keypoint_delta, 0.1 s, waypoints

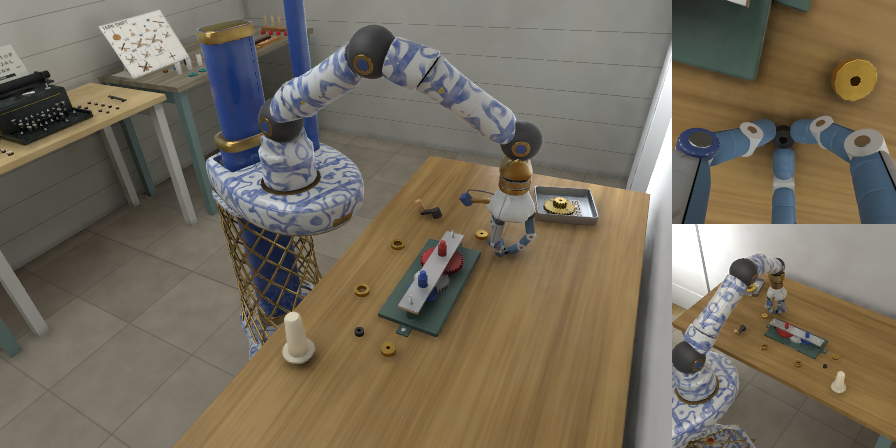R 313 651 809, -1 100 0, 72 1 70, 15, tips 0 -16 145, 13 7 145, -14 8 145. Base. Camera 1504, -5 57 82, 100 8 0

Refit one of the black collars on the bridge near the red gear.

R495490501512500510490500489t500502500i497499499m503499499 B501499500
